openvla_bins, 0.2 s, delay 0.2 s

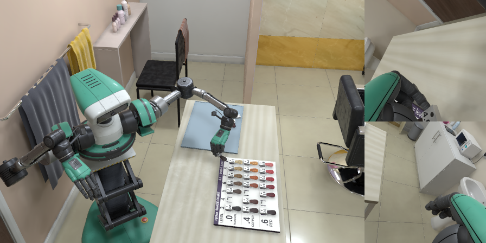R -361 246 1368, 3 80 60, 78 36 -51, 96, tips 15 -12 123, 21 106 124, 4 106 125, -13 107 122, -28 104 102. L 187 164 1882, 13 85 51, 71 -44 55, 12, tips 15 -27 124, 16 -63 125, 7 -45 63, -10 -41 57, -22 -42 52. Base. Camera 2191, -2 -79 -61

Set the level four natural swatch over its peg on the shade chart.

128 128 128 128 128 128 255 128 128 128 128 128 128 128 128 128 128 128 128 128 128 128 132 151 98 128 110 115 0 128 128 128 128 128 128 128 128 128 128 128 128 128 128 128 128 128 128
